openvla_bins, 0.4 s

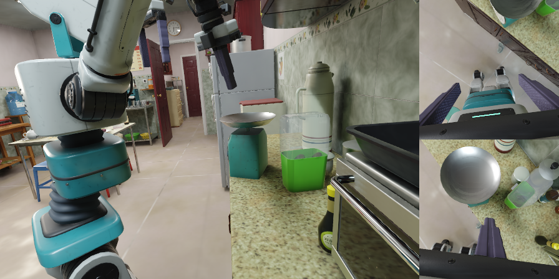R 66 -167 676, 34 83 44, 66 12 -74, 0. L -181 -263 750, 10 96 26, 65 14 -75, 128. Camera 377, -9 -96 -26

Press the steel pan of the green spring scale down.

170 136 194 150 148 108 0 128 128 128 128 128 128 255
